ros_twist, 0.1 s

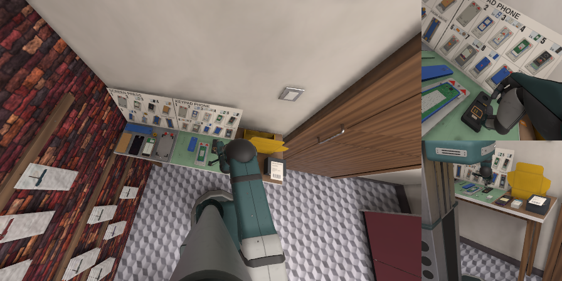R 11 536 47, -17 29 -94, 16 95 26, 9, tips 18 30 106, 18 64 107, 6 43 74. Base. Head 85 69. Camera -58 229 988, 3 36 -93, 100 -8 0

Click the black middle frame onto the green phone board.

twist: {linear: {x: 0.000, y: 0.000, z: 0.000}, angular: {x: 0.00, y: 0.00, z: 0.00}}
gripper: {position: 0.009}
thumb: {thumb_x: 0.000, thumb_y: 0.000, thumb_z: 0.000}
index: {index_x: 0.000, index_y: 0.000, index_z: 0.000}
middle: {middle_x: 0.000, middle_y: 0.000, middle_z: 0.000}
cmd_vel: {linear: {x: 0.000, y: 0.000}, angular: {z: 0.00}}
head: {pan: 0.00, tilt: 0.00}
